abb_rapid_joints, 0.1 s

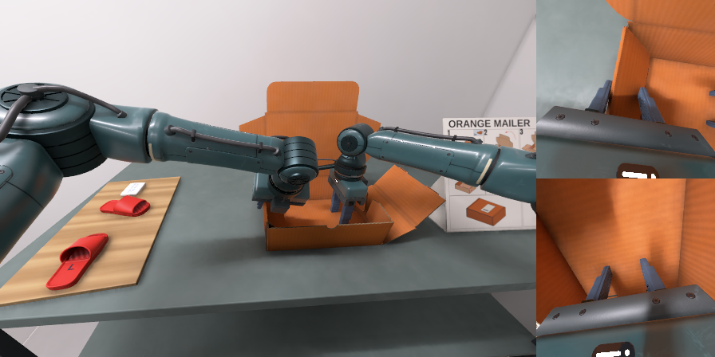R joints 100 34 -98 81 98 -89 -48, 532 -180 15, 0 0 -100, 100 10 0, 50. L joints 112 7 -107 93 78 -84 88, 514 1 60, 54 19 -82, 8 -98 -18, 47. Torso joints 247. Base. Head 1 30. Camera 115 0 360, 87 2 -49, 2 -100 0
T_ROB_R: MoveAbsJ [99.8,33.5,-98.2,81.2,98.4,-88.8,-48.5], vmax, fine, tool0;
T_ROB_R: g_MoveTo 50.1;
T_ROB_L: MoveAbsJ [112.3,7.0,-106.6,93.4,77.8,-84.2,88.0], vmax, fine, tool0;
T_ROB_L: g_MoveTo 46.6;
Set_torso [246.5];
Set_base [0.0,0.0,0.0];
Set_head [1.1,29.8];

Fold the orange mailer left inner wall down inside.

T_ROB_R: MoveAbsJ [98.8,33.2,-98.9,81.0,97.8,-88.1,-48.4], vmax, fine, tool0;
T_ROB_R: g_MoveTo 50.2;
T_ROB_L: MoveAbsJ [110.5,6.8,-109.0,92.1,79.1,-85.5,85.8], vmax, fine, tool0;
T_ROB_L: g_MoveTo 37.5;
Set_torso [244.1];
Set_base [-0.1,0.3,0.0];
